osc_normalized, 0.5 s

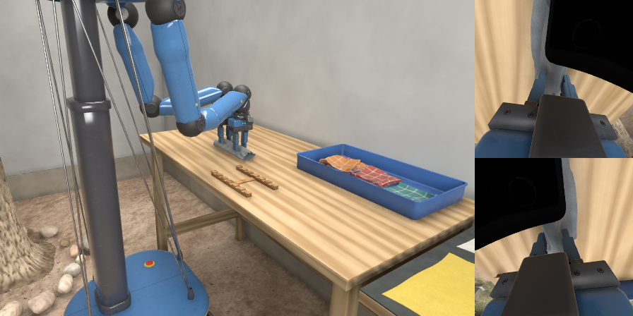R 452 -48 45, 0 3 -100, 100 2 0, 32. L 450 70 45, -1 -3 -100, -100 -2 1, 32. Base. Camera -331 -1233 478, 52 79 -32, 84 -54 1

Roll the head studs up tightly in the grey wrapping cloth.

[0.002, 0.001, 0.282, 0.000, 0.000, 0.000, 0.32, 0.002, -0.001, 0.282, 0.000, 0.000, 0.000, 0.32, 0.000, 0.000, 0.000]
